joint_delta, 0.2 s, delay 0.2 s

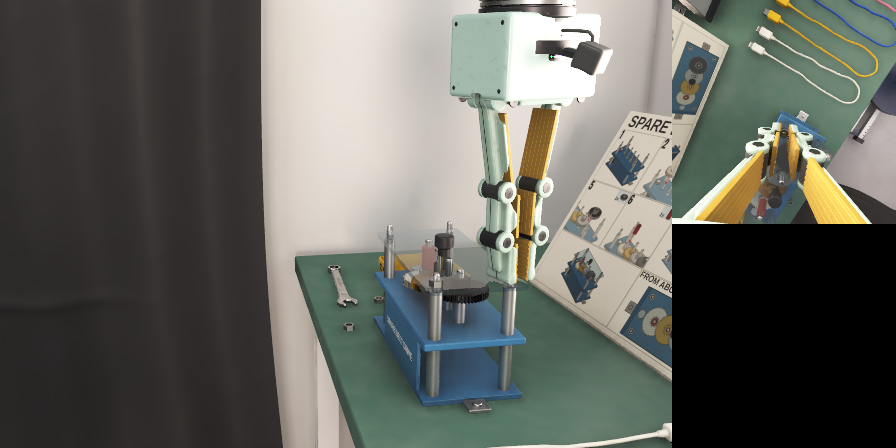R joints 54 43 98 0 39 106, 507 -648 154, 0 0 -100, -35 94 0, 12. Torso joints 202. Base. Camera -143 -348 370, 95 -17 -25, -18 -98 0

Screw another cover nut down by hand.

R499499503499494896488 B500500500
